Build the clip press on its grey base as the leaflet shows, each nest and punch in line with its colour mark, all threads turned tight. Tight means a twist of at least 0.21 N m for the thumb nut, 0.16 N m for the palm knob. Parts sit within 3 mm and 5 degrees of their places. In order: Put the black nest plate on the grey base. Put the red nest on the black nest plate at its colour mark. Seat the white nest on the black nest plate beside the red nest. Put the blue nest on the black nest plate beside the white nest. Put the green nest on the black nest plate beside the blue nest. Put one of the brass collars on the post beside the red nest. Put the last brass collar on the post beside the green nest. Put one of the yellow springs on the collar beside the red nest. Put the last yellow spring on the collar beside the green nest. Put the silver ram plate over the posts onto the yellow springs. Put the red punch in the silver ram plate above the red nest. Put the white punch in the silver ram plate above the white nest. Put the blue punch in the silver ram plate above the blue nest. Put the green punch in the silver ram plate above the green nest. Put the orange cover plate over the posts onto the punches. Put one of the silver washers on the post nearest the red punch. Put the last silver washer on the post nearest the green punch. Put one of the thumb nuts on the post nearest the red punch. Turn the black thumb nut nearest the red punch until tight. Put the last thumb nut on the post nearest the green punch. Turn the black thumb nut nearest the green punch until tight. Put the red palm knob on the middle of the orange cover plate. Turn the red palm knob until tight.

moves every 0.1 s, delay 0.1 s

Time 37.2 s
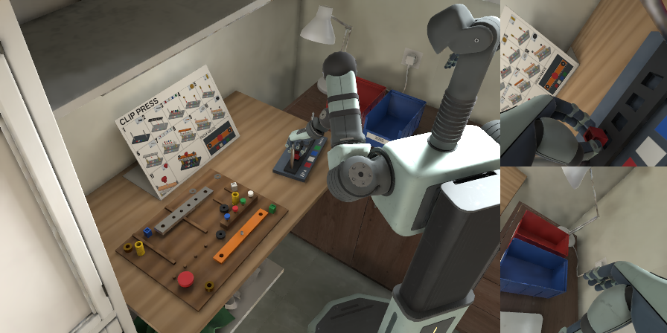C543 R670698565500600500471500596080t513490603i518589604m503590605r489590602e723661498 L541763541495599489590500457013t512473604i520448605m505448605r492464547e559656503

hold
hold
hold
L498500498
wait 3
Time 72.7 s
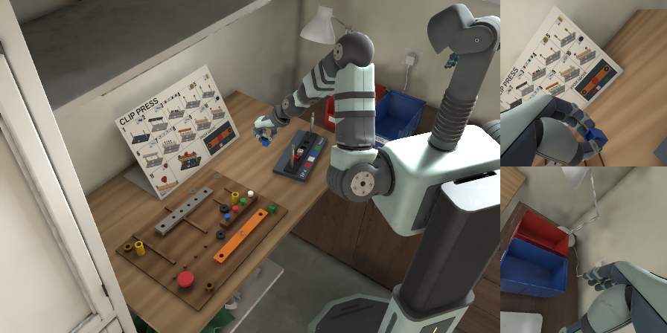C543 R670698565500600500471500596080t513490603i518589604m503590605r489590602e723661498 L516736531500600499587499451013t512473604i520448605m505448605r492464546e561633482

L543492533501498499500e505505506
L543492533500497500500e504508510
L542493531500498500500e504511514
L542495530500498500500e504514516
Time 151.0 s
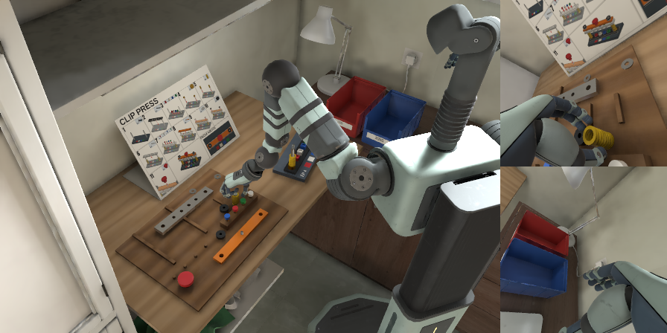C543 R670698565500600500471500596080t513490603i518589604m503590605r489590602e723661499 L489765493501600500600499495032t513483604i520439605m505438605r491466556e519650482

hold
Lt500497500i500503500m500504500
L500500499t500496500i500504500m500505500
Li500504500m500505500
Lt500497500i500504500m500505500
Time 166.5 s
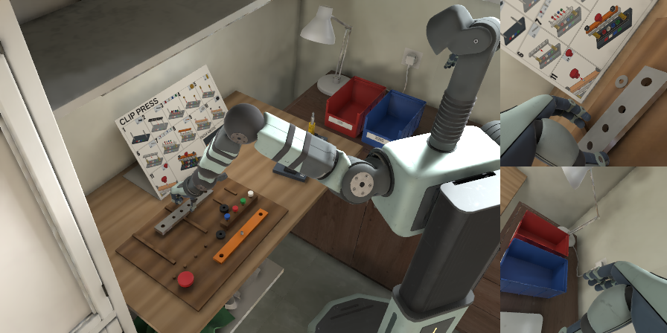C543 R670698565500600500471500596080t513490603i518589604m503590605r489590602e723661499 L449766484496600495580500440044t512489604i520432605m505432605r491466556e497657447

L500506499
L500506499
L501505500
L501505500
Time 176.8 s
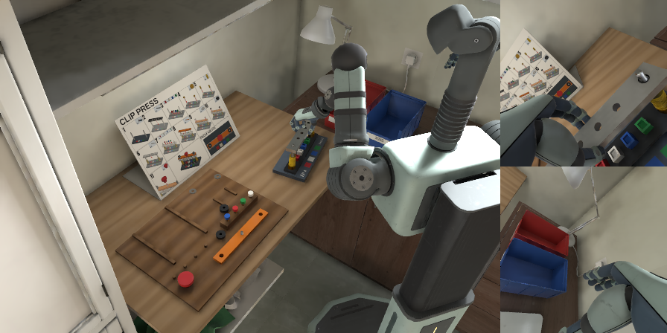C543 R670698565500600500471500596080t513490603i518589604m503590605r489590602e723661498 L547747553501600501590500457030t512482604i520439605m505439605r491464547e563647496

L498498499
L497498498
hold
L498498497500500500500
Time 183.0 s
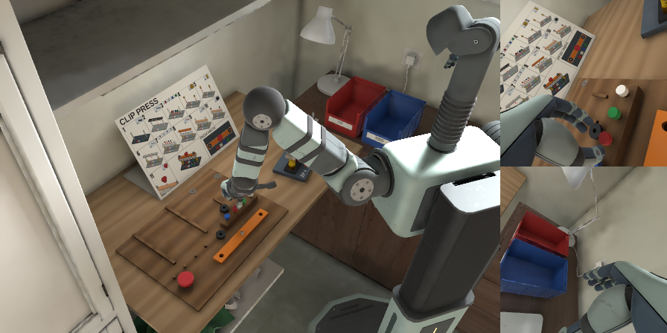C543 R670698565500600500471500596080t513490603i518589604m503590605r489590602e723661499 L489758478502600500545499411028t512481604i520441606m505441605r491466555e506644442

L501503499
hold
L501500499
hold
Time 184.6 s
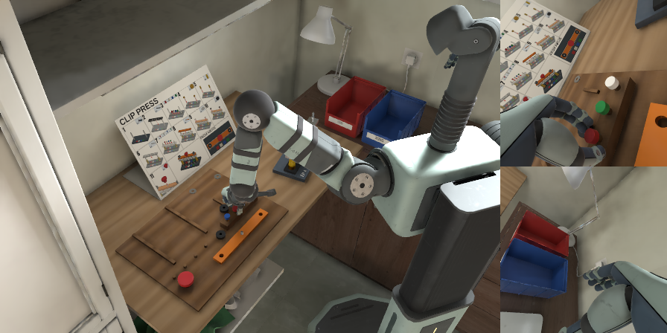C543 R670698565500600500471500596080t513490603i518589604m503590605r489590602e723661499 L489764479501600500545500411028t512481604i520441606m505441605r491466555e503649449

Li500502500m500501500
Lt500496500i500505500m500504500
Lt500495500i500506500m500505500
Li500506500m500505500
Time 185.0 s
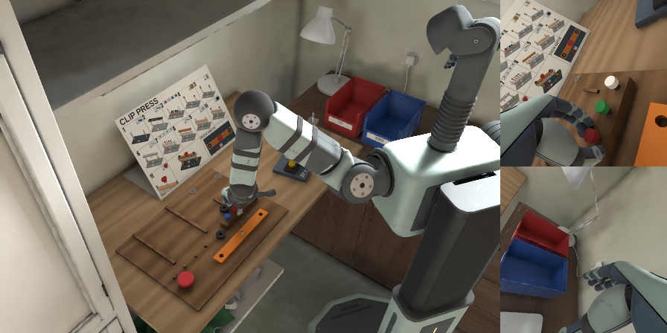C543 R670698565500600500471500596080t513490603i518589604m503590605r489590602e723661499 L489764479501600500545500411023t512479604i520444606m505443605r491466555e502650449

Lt500496500i500506500m500505500
Lt500496500i500506500m500505500
Lt500496500i500506500m500505500
Lt500499500i500502500m500501500
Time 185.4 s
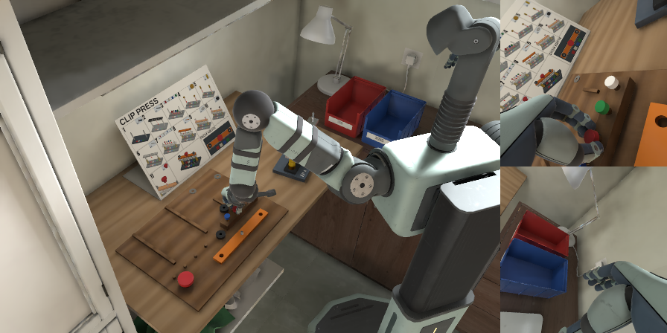C543 R670698565500600500471500596080t513490603i518589604m503590605r489590602e723661499 L489764479501600500545500411013t512475605i520450606m505448606r491466555e502649449

Lt501493498i499504498m500503498r500500499
Lt501487496i498506497m500505497r500500497
Lt502484494i498508496m499507496
Lt501485495
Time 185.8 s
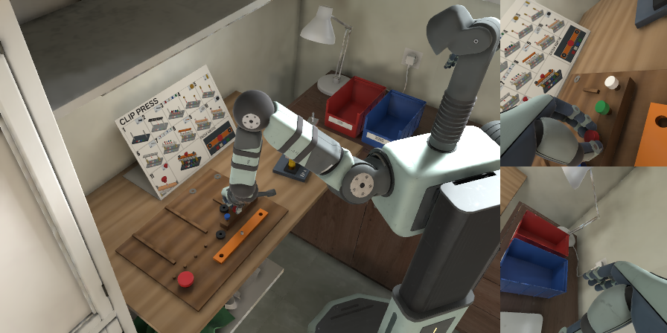C543 R670698565500600500471500596080t513490603i518589604m503590605r489590602e723661499 L489764479501600500545500411011t513474604i520451606m506449605r491466554e502649449

Li499509497m499508497r500500498
Lr500500498
Lr500500498
hold
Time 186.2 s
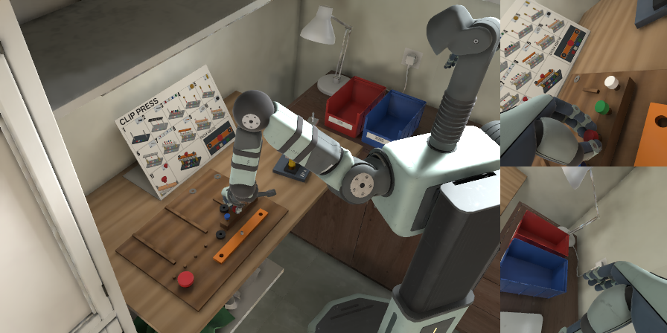C543 R670698565500600500471500596080t513490603i518589604m503590605r489590602e723661499 L489764479501600500545500411010t513473604i520452605m504450605r491466551e502650449

Lr500499498
hold
L501499500
Lr500499498
hold
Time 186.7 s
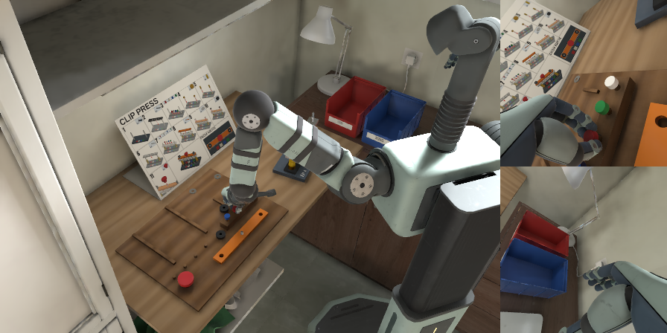C543 R670698565500600500471500596080t513490603i518589604m503590605r489590602e723661499 L489764479501600500545500411009t512473604i520453605m504450605r491465549e503649449

L501500499
hold
hold
Le499499492
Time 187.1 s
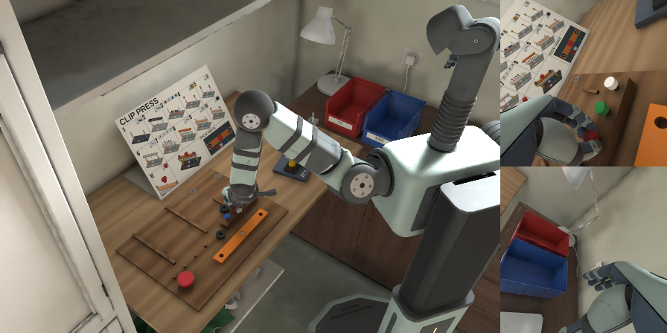C543 R670698565500600500471500596080t513490603i518589604m503590605r489590602e723661499 L489764479501600500545500411009t512473604i520453605m504450605r491464547e502649449

L500499498e498499484
Le498500481
L501498499
L501495499
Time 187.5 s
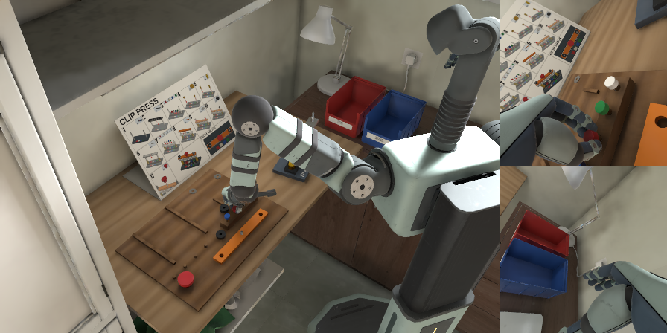C543 R670698565500600500471500596080t513490603i518589604m503590605r489590602e723661499 L489764479501600501545500411009t512473604i520453605m504450605r491464547e502649444

L501490499
L501485499
L502478501
L503471503500499500500
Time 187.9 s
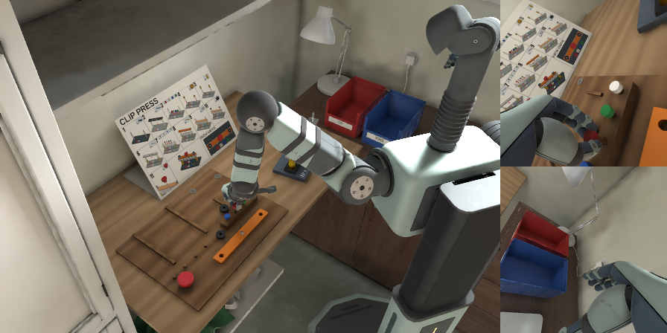C543 R670698565500600500471500596080t513490603i518589604m503590605r489590602e723661499 L490760479501600500545500411009t512473604i520453605m504450605r491464547e504646443

L507469508500498500500
L513471515500496500500
L519475525500493500500
L524480533500490500500
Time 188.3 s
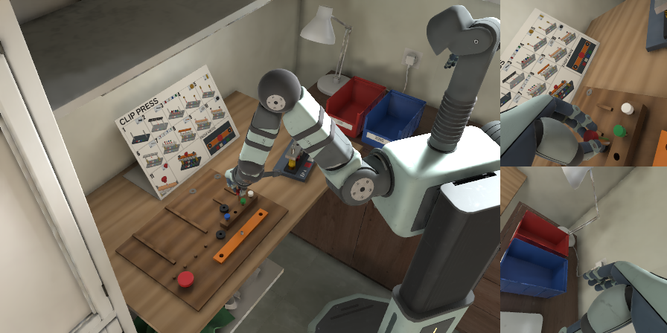C543 R670698565500600500471500596080t513490603i518589604m503590605r489590602e723661499 L493748484501600500549500413009t512473604i520453605m504450605r491464547e516635447

L529485539500489500500e552486554
L532488542500489500500e564492558
L534489543501488500500e575499554
L534489543501488500500
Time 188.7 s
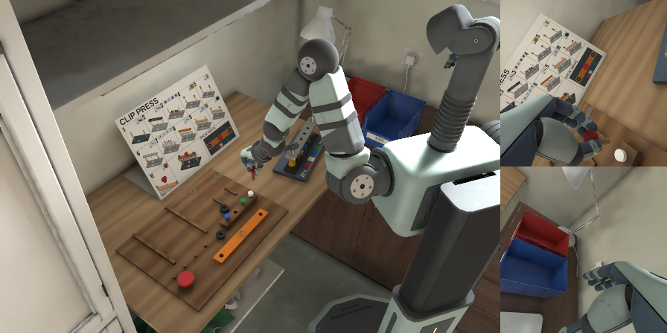C543 R670698565500600500471500596080t513490603i518589604m503590605r489590602e723661499 L505742501500600499562499422009t512473604i520453605m504450605r491464547e538629467

L533489541501488500500e571507524
L533488540501488499500e552504507
L533486539501487499500e534500496
L533485538500487500500e520498493
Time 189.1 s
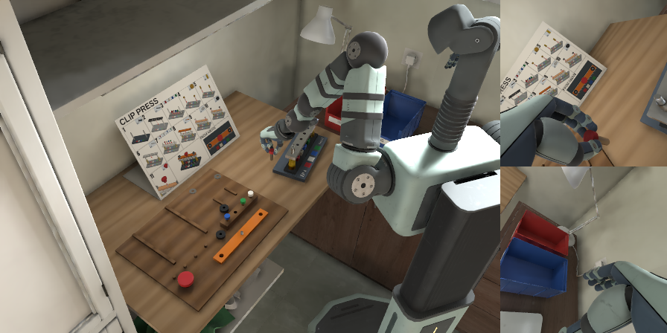C543 R670698565500600500471500596080t513490603i518589604m503590605r489590602e723661499 L520737518500600500575500434009t512473604i520453605m504450605r491464547e567631478

L534483537500487500500e511498494
L535482535501488500500e503499498
L532487529501490500500e497502504
L527495523500492500500e494506511
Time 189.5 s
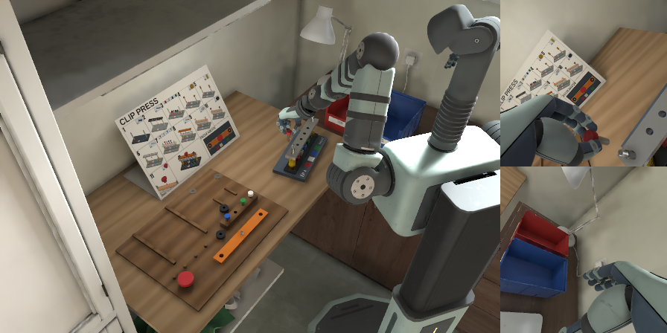C543 R670698565500600500471500596080t513490603i518589604m503590605r489590602e723661499 L534730534500600500586500448009t512473604i520453605m504450605r491464547e572630475

L519506516500494499500e491509516
L511514510500496499500e490512519
L505519504500498500500e488513519
L502521501e486513518
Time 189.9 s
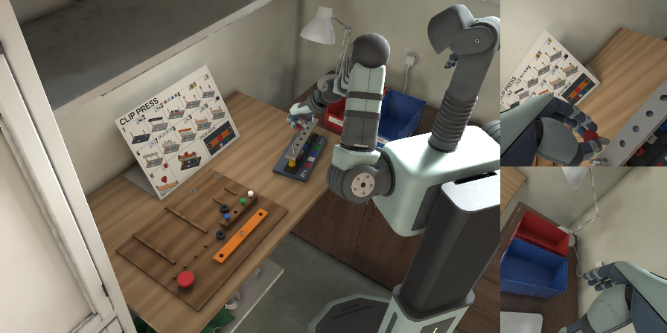C543 R670698565500600500471500596080t513490603i518589604m503590605r489590602e723661499 L542733540500600499590500455009t512473604i520453605m504450605r491464547e569633481

L500517499501500500500e487511515
L499511498e490508511
L500505498e494504506
hold
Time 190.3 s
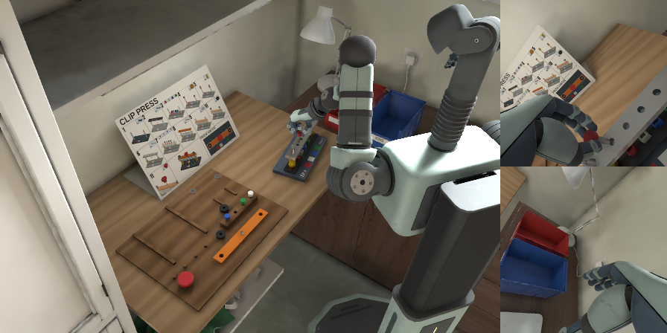C543 R670698565500600500471500596080t513490603i518589604m503590605r489590602e723661498 L542740541500600500590500456009t512473604i520453605m504450605r491464547e564637487

hold
L499500499
hold
L499500499499500500500
L498501501497500499500
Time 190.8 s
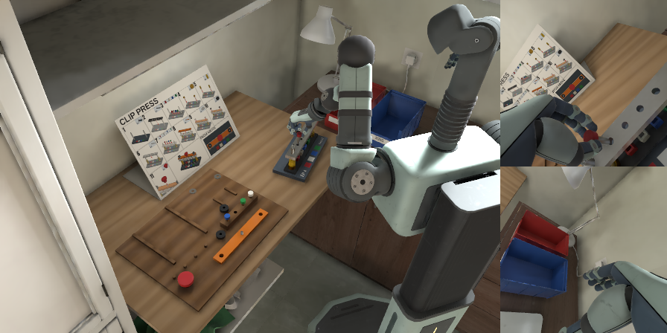C543 R670698565500600500471500596080t513490603i518589604m503590605r489590602e723661499 L542740541500600500590500456009t512473604i520453605m504450605r491464547e563637487

L497502502495500499500
L498503502
L499503500
L500504498
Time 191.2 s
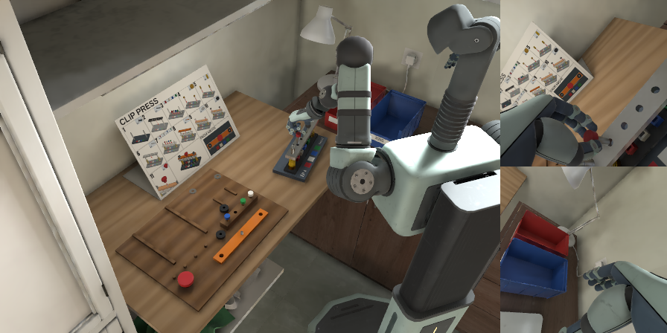C543 R670698565500600500471500596080t513490603i518589604m503590605r489590602e723661499 L541741542501600495590497456009t512473604i520453605m504450605r491464547e563639489

L499505498500500500500
L499505499
L499505499
L500506499
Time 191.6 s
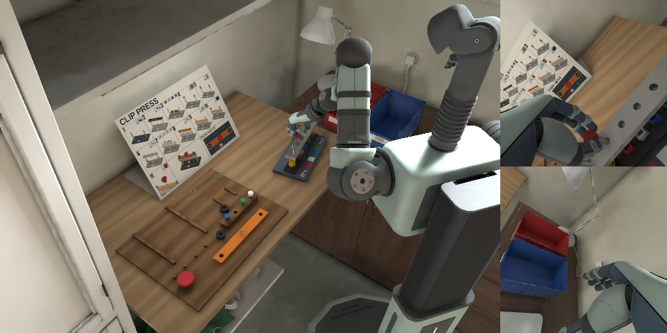C543 R670698565500600500471500596080t513490603i518589604m503590605r489590602e723661499 L541743542501600495590497456009t512473604i520453605m504450605r491464547e563640490

L500506498
L499505498
L499505498
L499505499
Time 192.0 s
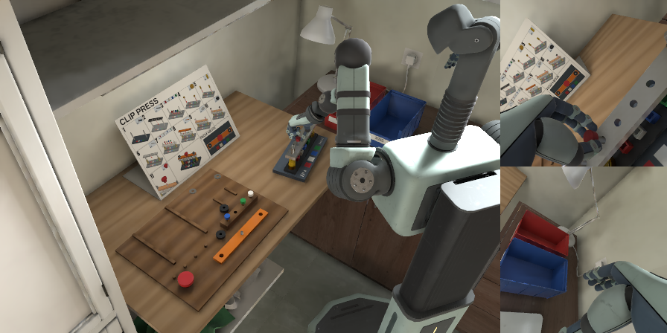C543 R670698565500600500471500596080t513490603i518589604m503590605r489590602e723661499 L541746541501600495590497456009t512473604i520453605m504450605r491464547e563641491

L500505499
L500505499
L499505499
L499506499
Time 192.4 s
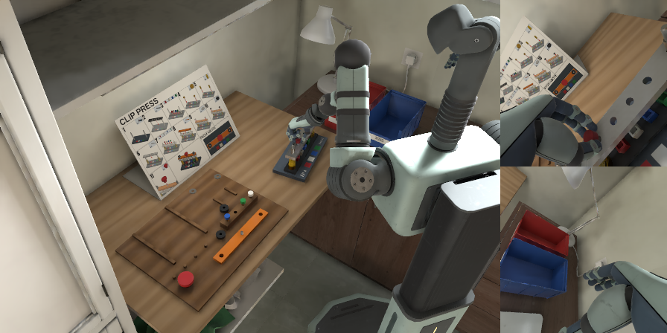C543 R670698565500600500471500596080t513490603i518589604m503590605r489590602e723661499 L541748542501600495590497456009t512473604i520453605m504450605r491464547e563643493

L499505498
L499503498
Lt500489497i498506498m501506497
Lt500496499i499502499m500502499
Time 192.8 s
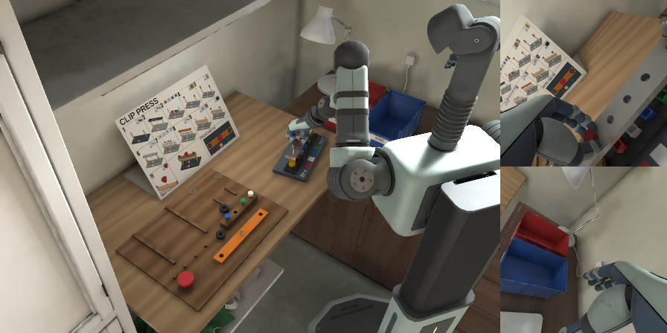C543 R670698565500600500471500596080t513490603i518589604m503590605r489590602e723661499 L541750541501600495590497456009t512473604i520453605m505450605r491464547e563644494

Lt500501500i500499500m499500500
Lm499499500
Li500499500m500499500
Lt501500500i500498500m500499500
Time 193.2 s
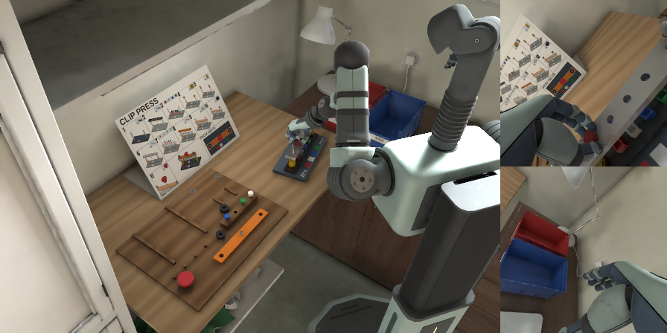C543 R670698565500600500471500596080t513490603i518589604m503590605r489590602e723661499 L541750541501600495590497456013t512476604i520452605m504448605r491464547e563644494

Lt501503500i500496500m500497500
Lt501507500i501489500m500492500r500501502
Li501487500m501492500r500501504
Lt500503500i500487500r500501505
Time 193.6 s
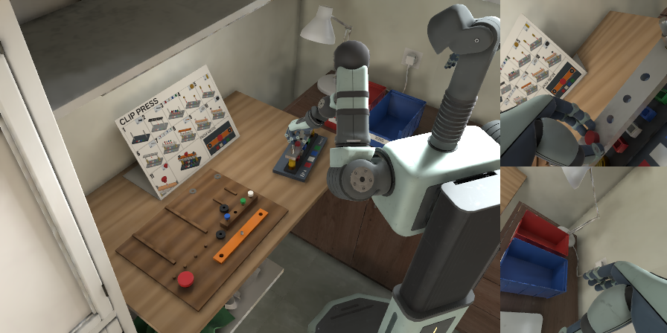C543 R670698565500600500471500596080t513490603i518589604m503590605r489590602e723661499 L541750541501600495590497456025t513481604i521444605m504442605r491465549e563644494

Li499491500m501497500r500501505
Lt500499500i499498500m501499500r500501504
Li499503501m500501500
Li500505501
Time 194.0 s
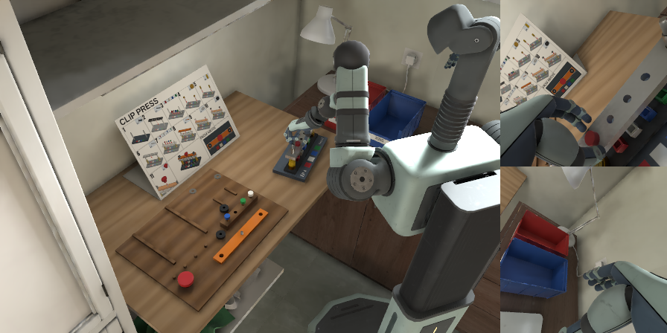C543 R670698565500600500471500596080t513490603i518589604m503590605r489590602e723661499 L541750541501600495590497456030t513481604i520437605m505439605r491466554e563644494

L500499499r500500501
hold
hold
L499493499
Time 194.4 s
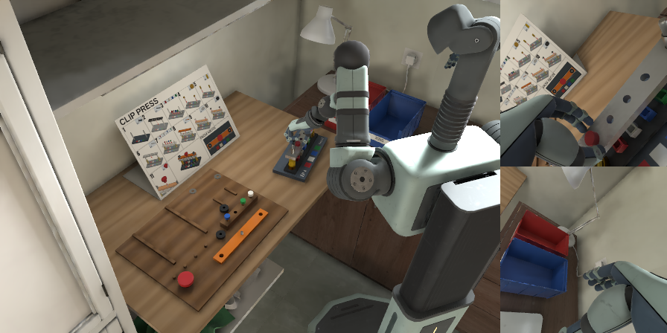C543 R670698565500600500471500596080t513490603i518589604m503590605r489590602e723661498 L541750541501600495590497456027t513481604i520441606m505440605r491467555e563644494

L499484499
L499471498
L497463495500499500500
L491468488500497500500
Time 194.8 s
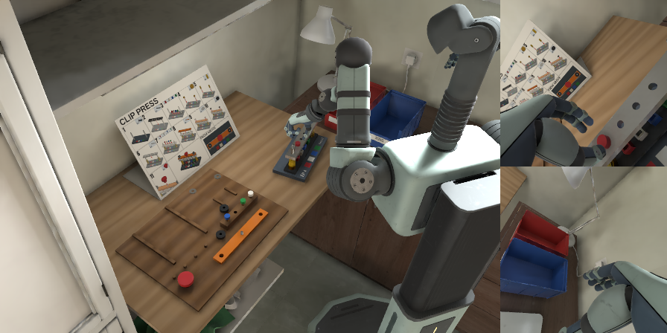C543 R670698565500600500471500596080t513490603i518589604m503590605r489590602e723661498 L541742541501600495590497456027t513481604i520441606m505440605r491467555e563640490

L485479481500494500500
L476494472501490500500
L470508465501488500500
L466515460501487500500
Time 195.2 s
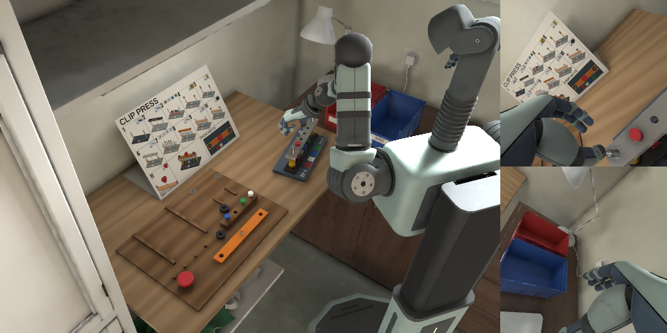C543 R670698565500600500471500596080t513490603i518589604m503590605r489590602e723661499 L534735533501600496594498466027t513481604i520441606m505440605r491467555e560633482

L466517459501487500500
L467516459501487500500
L467516459501486500500
L467516459502486500500
